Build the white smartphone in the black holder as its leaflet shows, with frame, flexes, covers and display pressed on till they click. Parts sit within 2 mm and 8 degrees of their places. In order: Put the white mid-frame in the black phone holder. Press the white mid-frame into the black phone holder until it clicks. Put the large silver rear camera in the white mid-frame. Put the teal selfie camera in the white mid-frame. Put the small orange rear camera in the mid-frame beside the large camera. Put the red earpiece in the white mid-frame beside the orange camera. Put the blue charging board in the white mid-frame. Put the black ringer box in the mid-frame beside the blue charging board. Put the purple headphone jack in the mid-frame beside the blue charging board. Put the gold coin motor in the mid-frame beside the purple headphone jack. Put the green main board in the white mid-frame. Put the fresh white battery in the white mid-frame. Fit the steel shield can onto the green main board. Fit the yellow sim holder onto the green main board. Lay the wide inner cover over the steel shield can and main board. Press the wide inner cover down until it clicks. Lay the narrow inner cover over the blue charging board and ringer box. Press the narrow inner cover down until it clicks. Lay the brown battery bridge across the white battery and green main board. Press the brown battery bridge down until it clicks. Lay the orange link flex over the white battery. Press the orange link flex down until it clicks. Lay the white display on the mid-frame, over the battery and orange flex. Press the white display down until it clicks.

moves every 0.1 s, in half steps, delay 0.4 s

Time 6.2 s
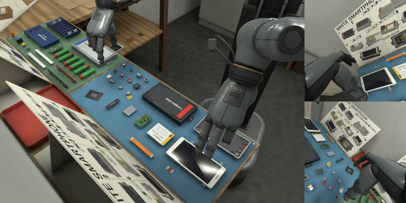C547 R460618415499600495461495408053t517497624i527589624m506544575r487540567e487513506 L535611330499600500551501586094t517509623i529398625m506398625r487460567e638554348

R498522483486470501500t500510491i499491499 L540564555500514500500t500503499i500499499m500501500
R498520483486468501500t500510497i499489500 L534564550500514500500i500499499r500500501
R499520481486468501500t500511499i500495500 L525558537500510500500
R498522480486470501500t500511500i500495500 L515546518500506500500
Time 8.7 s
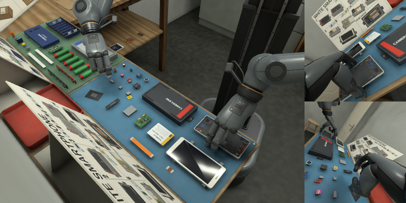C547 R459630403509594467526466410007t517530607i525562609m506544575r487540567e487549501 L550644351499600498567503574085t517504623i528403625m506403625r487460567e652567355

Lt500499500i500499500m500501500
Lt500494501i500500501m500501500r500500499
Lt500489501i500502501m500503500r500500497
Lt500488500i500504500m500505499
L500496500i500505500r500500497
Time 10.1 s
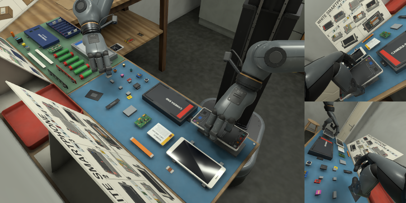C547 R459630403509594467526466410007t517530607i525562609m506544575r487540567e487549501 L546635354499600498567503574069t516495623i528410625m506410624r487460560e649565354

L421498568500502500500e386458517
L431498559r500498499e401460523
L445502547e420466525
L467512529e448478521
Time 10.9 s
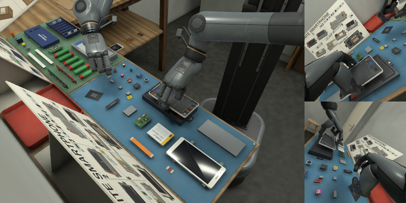C547 R459630403509594467526466410007t517530607i525562609m506544575r487540567e487549501 L514635382499600498569502572069t517495624i528410625m506410624r486457556e607557360

hold
L500500500
L500502500
L503504506502502501500
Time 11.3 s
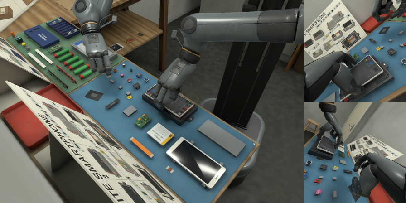C547 R459630403509594467526466410007t517530607i525562609m506544575r487540567e487549501 L512638384499600498569502572069t517495624i528410625m506410624r486457556e604556362

L504506509
L503508506
L503508502
L502504501
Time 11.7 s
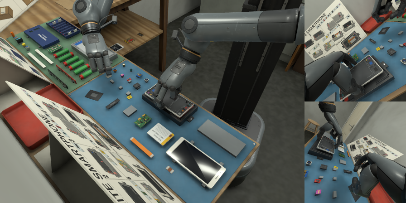C547 R459630403509594467526466410007t517530607i525562609m506544575r487540567e487549501 L512638384498600498569503572069t517495624i528410625m506410624r486457556e604556362

hold
hold
Lt501491500i500504500m500505500
Lt501496500i500502500m500502500
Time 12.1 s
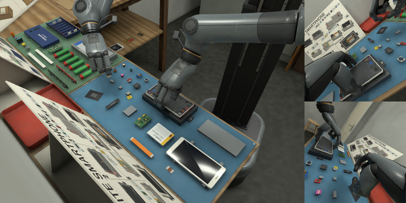C547 R459630403509594467526466410007t517530607i525562609m506544575r487540567e487549501 L513639385498600498570503571069t517495624i528410625m506410624r486457556e604557362

Lt500501500i500499500m500499500
hold
Lt500502500i500498500m500498500
Lt500502500i500498500m500498500
Lt500504500i500496500m500496500
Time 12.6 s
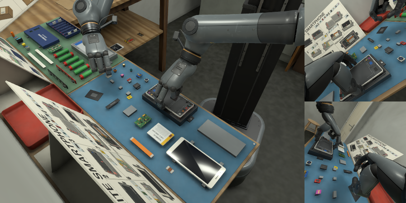C547 R459630403509594467526466410007t517530607i525562609m506544575r487540567e487549501 L513639385498600499570503571069t517496623i528410625m506410624r486457556e604557363

Lt500504500i500498500m500497500r500500501
Lr500501505
Lt500501500r500503506
Lr500502507
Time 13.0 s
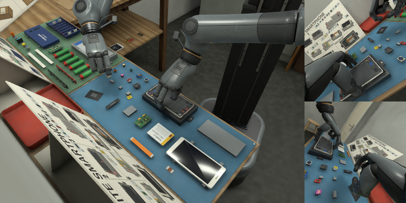C547 R459630403509594467526466410007t517530607i525562609m506544575r487540567e487549501 L513639385498600499570503571073t517498623i528408625m506408624r486457556e604557363

L500496500r500501505
L500492500r500500504
L500488500
L500488500r500500502
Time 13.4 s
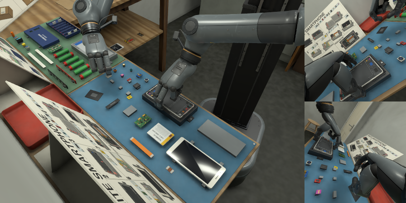C547 R459630403509594467526466410007t517530607i525562609m506544575r487540567e487549501 L513639385498600499570503571080t517502623i528406625m506405624r487458560e604557363

L501490498500502500500
hold
hold
Lt500498500i500501500m500501500
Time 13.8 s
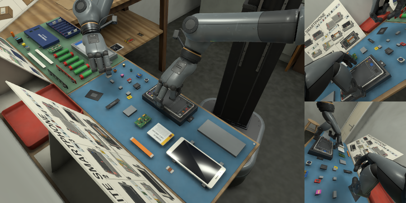C547 R459630403509594467526466410007t517530607i525562609m506544575r487540567e487549501 L513638385498600499570503571080t517502623i528406625m506405624r487460566e604556362

Lt500492500i499506500m500507500
Lt500487500i499512500m500512500
Lt500487500i499511500m500512500
Lt500488500i499511500m500512500
Lt500499500i500503500m500504500
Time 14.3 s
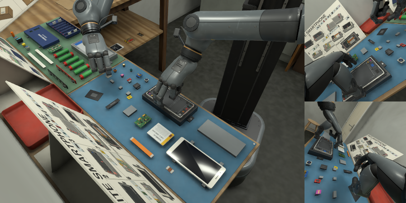C547 R459630403509594467526466410007t517530607i525562609m506544575r487540567e487549501 L513637385498600499571503571079t517501623i528406625m506405624r487460567e605555361

Lt500497500i500502500m500502500r500500499
Lt500499500i500503500m500502500r500501500
Lt500496500i500505500m500505500r500501500
Lt500496500i500505500r500500501
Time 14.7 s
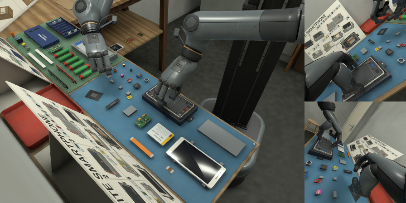C547 R459630403509594467526466410007t517530607i525562609m506544575r487540567e487549501 L513637385498600499571503571053t517487623i527418625m506419624r487460567e605555361

Lt500496500
Li500502500r500499500
Lt500501500
Lt500499500i500501500
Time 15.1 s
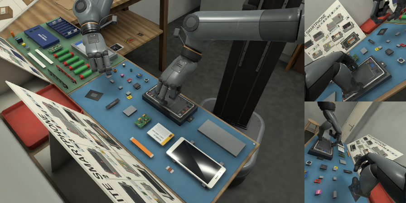C547 R459630403509594467526466410007t517530607i525562609m506544575r487540567e487549501 L513637385498600499571503571046t517485623i526423625m506423624r487460567e605555361

Lt500495499i500503499m500503499r500500499
L500506500t500499500i500500499m500500501r500501500
L498514496t500499500i500499500m500500501
L498518496m500499501
L499520497
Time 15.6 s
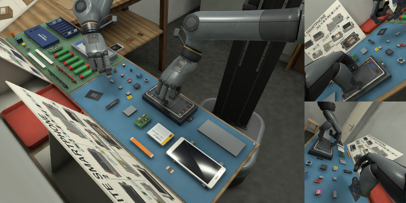C547 R459630403509594467526466410007t517530607i525562609m506544575r487540567e487549501 L513637385498600499571503571040t517482624i526426625m506425624r487459567e605555361

L501528498t500499500r500499500
L501534498
L502536497m500497501
hold
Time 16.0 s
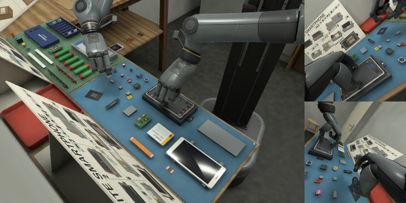C547 R459630403509594467526466410007t517530607i525562609m506544575r487540567e487549501 L512638385498600499571503571038t517481623i526426625m506427624r487460567e604556362

Lt502499501
Lm500496501
L503534495
L503524495t503499502
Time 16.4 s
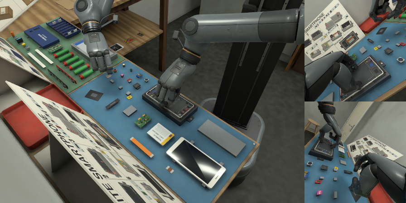C547 R460630403509594467526466410007t517530607i525562609m506544575r487540567e487549501 L512639385498600499571502571038t515481623i526426625m506428624r487459567e604556363

L503510495t503501502i500498500m500494502
L506492482496506502500t503509502i501493500m500487502
L511474469497514505500t502515501i501490500m500482501e532478465
R506494501 L520468454497522510500t500513500m500486500e549474455
R516488505 L527478446497530512500t499506499m500498499e559474454
R525490508503510499500 L528492440497534512500t498500499m500504499
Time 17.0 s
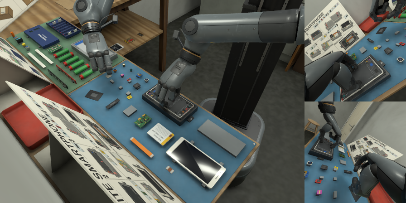C547 R459630403509594467526466410007t517530607i525562609m506544575r487540567e487549501 L513639385499600500571501571038t517480624i526425625m506426624r487459567e604556362

R535498511506524497500 L524496438497532510500
R539500513509532496500 L525496438497532510500
R541500512511534497500 L525496438498534511500
R540498511510534499500 L526498439498534511500
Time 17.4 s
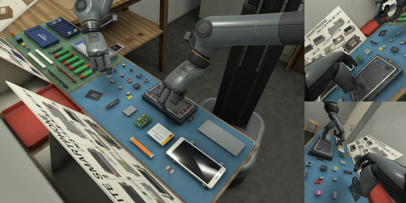C547 R460629403509594467526466410007t517530607i525562609m506544575r487540567e488548502 L516634376493600498581507559064t518493625i527416625m506410625r487459567e613551354

R541498510508534498500 L526496436498532511500
R540498511509534496500 L526496436498532511500
R540500511509534496500 L524496435497532512500
R540500511511534497500 L524496435497532512500
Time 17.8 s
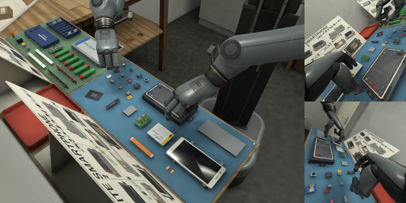C547 R468629406505596472505472404007t517530607i525562609m506544575r487540567e491543510 L521633363485599498592515536060t517492624i527416625m506415624r487459567e624544347

R540498511511534497500 L524494435498534511500
R540498511509532496500e508502509 L524494435497534510500
R540500511509532496500e508508507 L524496440497532510500
R540502511511534497500e510518503 L523498449498528508500
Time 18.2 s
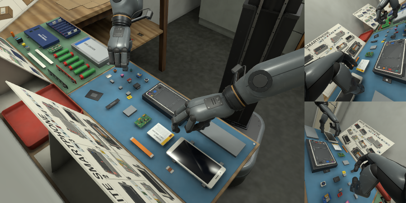C547 R476629408501598478480479404007t517530607i525562609m506544575r487540567e495542516 L526632349476597500596524512060t517492624i527416625m506415624r487459567e627533343

R539506509510534499500e512530503 L519496460499522506500e483506506
R530516508510532499500 L511498477500514504500e488506505
R522528506511534497500
R514536504509534496500
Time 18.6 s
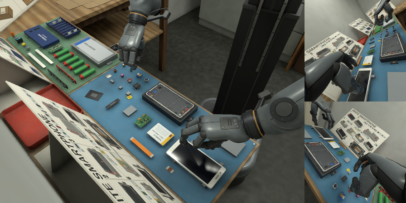C547 R485629411499599486456487411007t517530607i525562609m506544575r487540567e497543519 L531631336469595505594532488060t517492624i527416625m506415624r487459567e622527344

R506540501509532496500
R501536498509526496500
R501532498508520498500
R501522498504512500500
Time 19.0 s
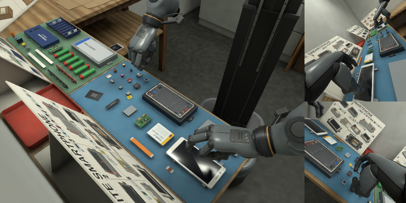C547 R492633414498600493434494425007t517530607i525562609m506544575r487540567e500551518 L534631330466594508591535477060t517492624i527416625m506415624r487459567e620528345

hold
hold
R499512502500496500500
R500526500500494500500
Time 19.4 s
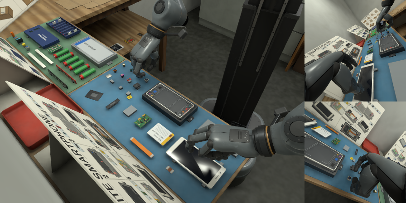C547 R493640414500600500421500439007t517530607i525562609m506544575r487540567e504563514 L534631330466594508591535477060t517492624i527416625m506415624r487459567e620528345

R500528500
R500522500501496498500
R500514500
R500506500500500500500
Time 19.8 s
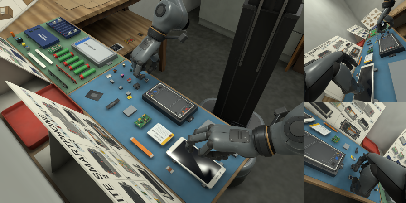C547 R493643414500600501420500440007t517530607i525562609m506544575r487540567e505565514 L534631330466594508591535477060t517492624i527416625m506415624r487459567e620528344

hold
hold
hold
Rt500506500i500495500
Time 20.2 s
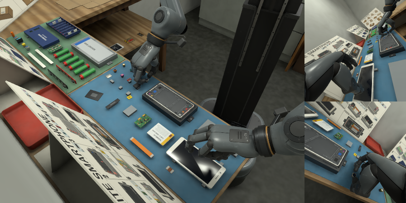C547 R493648414501600501422501438007t517530607i525562609m506544575r487540567e506566513 L534631330466594508591535477060t517492624i527416625m506415624r487459567e620528345

hold
Ri500495500
Ri500495500
Rt500499499i500498499r500500499
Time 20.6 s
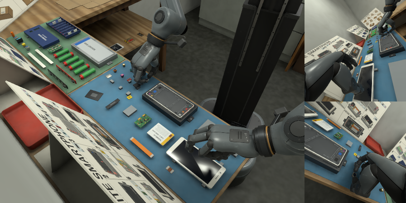C547 R493648414501600501421501438006t517530607i525562609m506544575r487540567e506567513 L534631330466594508591535477060t517492624i527416625m506415624r487459567e620528345

Rm500500498r500500498
R499492502m500500497r500500497
R500476500t501503499i500498499e488484505
R502458497m500500498r500501498e485478503
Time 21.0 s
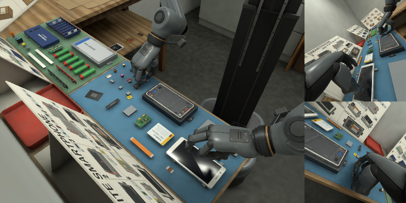C547 R493648414501600501421501438000t517535608i525558610m506544575r487540567e506567513 L534631330466594508591535477060t517492624i527416625m506415624r487459567e620528345

R506444490e484480500
R518448473t500502500m500500499e487500486
R532468449500502500500e496534463
R544488428e505560440
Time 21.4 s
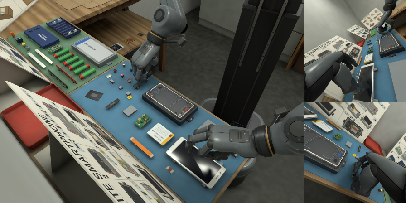C547 R493645414501600501421501438001t517533607i525557609m506544572r487540564e505565513 L534631330466594508591535477060t517492624i527416625m506415624r487459567e620528344

R551498416e510570423
R556498412500502500500e515568414
R557498410e518562409
R557498410e522554406
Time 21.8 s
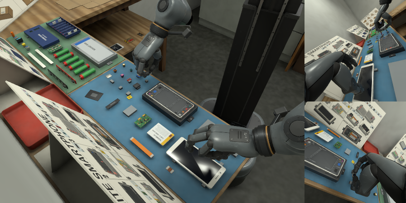C547 R496636408501600501421501439000t517534608i525557609m506544571r487541563e503566510 L534631330466594508591535477060t517492624i527416625m506415624r487459567e620528344

R556498412e525544406
R550504422500502500500e526532416
R541514438e525524433
R528524461e518516457
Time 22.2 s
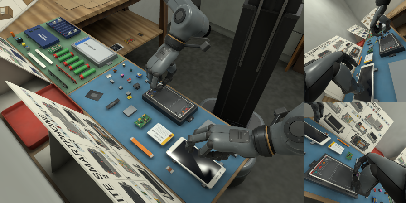C547 R508635389501600501420501440000t517534608i525557609m506544571r487541563e506580492 L534631330466594508591535477060t517492624i527416625m506415624r487459567e620528344

R513528482
R503524495
hold
hold
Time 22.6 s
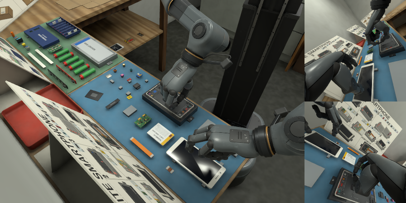C547 R518637373500600501420501440000t517534608i525557609m506544571r487541563e511588474 L534631330466594508591535477060t517492624i527416625m506415624r487459567e620528345

hold
R498504499498500499500
R498508496
R499510497
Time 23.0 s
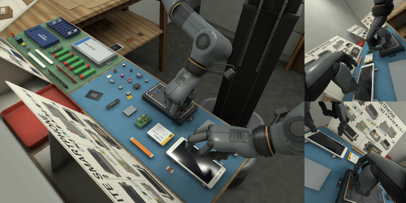C547 R520642370500600501420501440000t517534608i525557609m506544571r487541563e513589471 L534631330466594508591535477060t517492624i527416625m506415624r487459567e620528344

R500508500
R500506500
hold
hold
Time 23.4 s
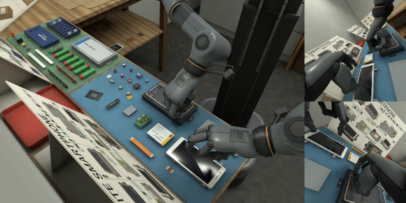C547 R520642370501600500420501440000t517534608i525557609m506544571r487541563e513589471 L534631330466594508591535477060t517492624i527416625m506415624r487459567e620528344

hold
Rt500501499i500499500
Rt500501500i500500501
Rt500499500i500501500
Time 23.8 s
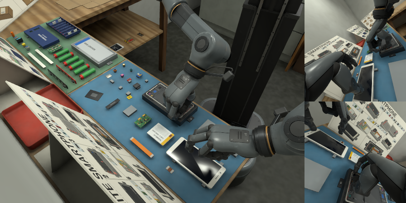C547 R519644369501600500420501441000t517534608i525557609m506544571r487541563e513589471 L534631330466594508591535477060t517492624i527416625m506415624r487459567e620528344

Rt500498500i500502500
Rt500497500i500503500
Rt500498500
Ri500502500
Ri500502500
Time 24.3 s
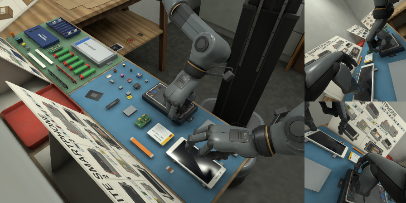C547 R520643369501600500420501441000t517533608i525557609m506544571r487541563e513589471 L534631330466594508591535477060t517492624i527416625m506415624r487459567e620528344

R499490502i500501500
R499474502
R490462513t500501500m500500502r500500501
R477462531m500500503r500499502
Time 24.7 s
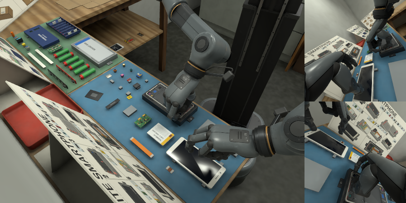C547 R520644369501600500420501440004t517531608i525560609m506544571r487541563e513589471 L534631330466594508591535477060t517492624i527416625m506415624r487459567e620528344

R462472554r500499503e472476556
R446486573m500500502e468466579
R439498585e473458591
R437500588m500500501r500500501e475450594
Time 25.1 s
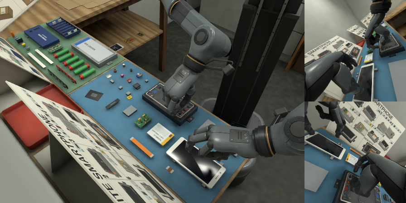C547 R518638371501600500420501440005t517531608i525560609m506544572r487541563e512589472 L534631330466594508591535477060t517492624i527416625m506415624r487459567e620528344

R437500588e477442591
R436502590e481434588
R436502590e487426583
R436500590e491420576
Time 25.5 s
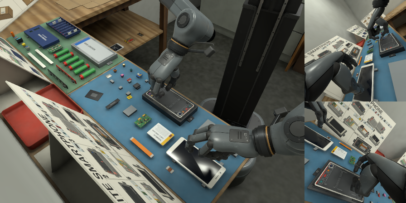C547 R507635387501600500420501440004t517532608i525560609m506544574r487540566e506582488 L534631330466594508591535477060t517492624i527416625m506415624r487459567e620528345

R437500588e493416568
R438502587e496416558
R443510578
R455524562
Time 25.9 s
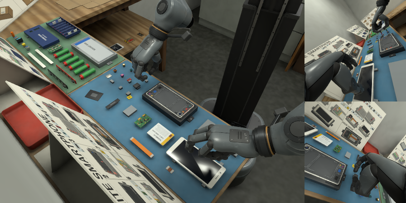C547 R493635407501600500420501440004t517532608i525560609m506544575r487540567e502568507 L534631330466594508591535477060t517492624i527416625m506415624r487459567e620528344

R471534541
R486538520
R497530505
hold
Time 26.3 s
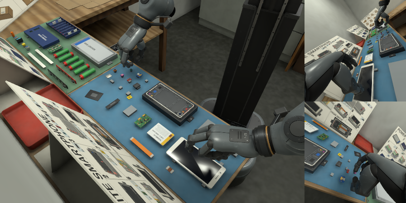C547 R480636424501600500420501440004t517532608i525560609m506544575r487540567e502551520 L534631330466594508591535477060t517492624i527416625m506415624r487459567e620528344

R501502498
hold
hold
R500510500502500501500
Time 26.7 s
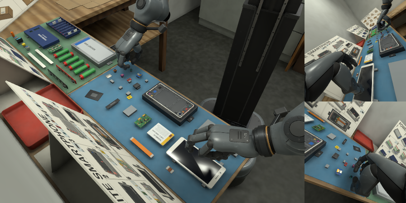C547 R477643428501600500420501440004t517532608i525560609m506544575r487540567e505552522 L534631330466594508591535477060t517492624i527416625m506415624r487459567e620528344

R500518500
R500520500
R501516498
R500510500
hold
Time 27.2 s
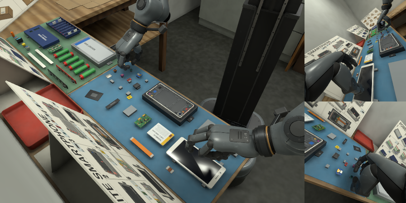C547 R477644428501600500420501440004t517532608i525560609m506544575r487540567e505553522 L534631330466594508591535477060t517492624i527416625m506415624r487459567e620528344

hold
hold
Rt500505500i499495500
hold
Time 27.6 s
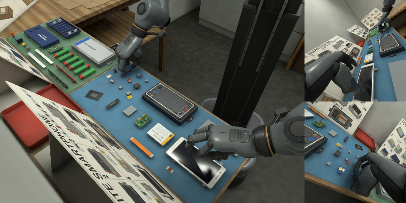C547 R477647428500600501420501440004t517532608i525560609m506544575r487540567e506556521 L534631330466594508591535477060t517492624i527416625m506415624r487459567e620528344

Ri499495500
Rt500504500i499495500
Ri499495500
Rt501500499i500499499
Ri500499498m500500498r500500498
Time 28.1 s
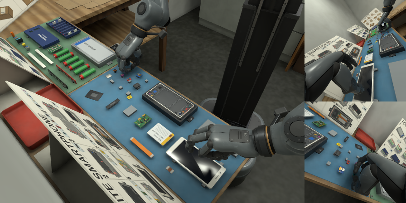C547 R477647428500600501420501440000t517536608i525556609m506544575r487540567e506556521 L534631330466594508591535477060t517492624i527416625m506415624r487459567e620528344

Rm500500497
R500492500t501503499i500497499r500500497e494492499
R500478500t500503499m500500498r500501498e490480501
R504460498e490472506
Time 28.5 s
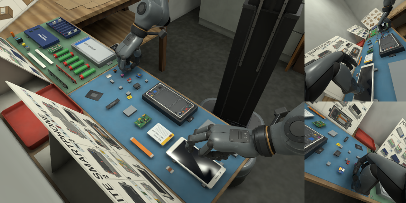C547 R477647428500600501420501440000t517536608i525554610m506544575r487540567e506556521 L534631330466594508591535477060t517492624i527416625m506415624r487459567e620528344

R509446492e486466504
R522450478e484480495
R539470460e491514483
R555486444e498548471
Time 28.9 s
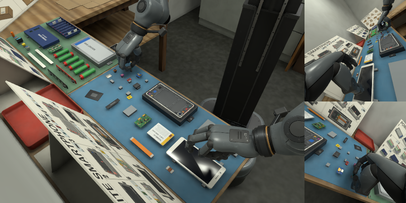C547 R477644428500600501420501441000t517536608i525554609m506544572r487541564e505554522 L534631330466594508591535477060t517492624i527416625m506415624r487459567e620528344

R566494434e503568460
R572498431e508576451
R573498429499500502500e512576444
R573498429e516574437
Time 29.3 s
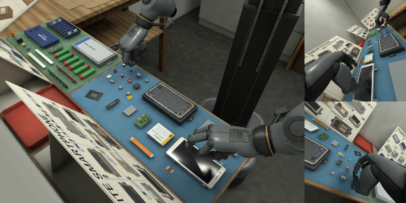C547 R484636422500600501420501441000t517536608i525554610m506544571r487541563e502551521 L534631330466594508591535477060t517492624i527416625m506415624r487459567e620528345

R573500429e519572432
R573500429e523568428
R573500429e526562423
R571498430e527554421
